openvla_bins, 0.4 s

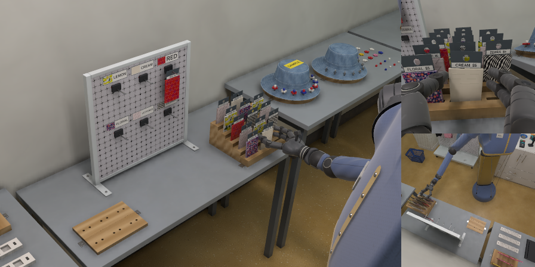R 306 7 2212, -68 -39 62, 72 -25 64, 85, tips 0 -54 177, 15 53 178, -15 53 178. Base. Camera 2076, 5 -83 -56

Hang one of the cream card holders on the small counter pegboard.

128 128 128 128 128 128 125 128 133 128 128 124 128 128 124 128 128 128 128
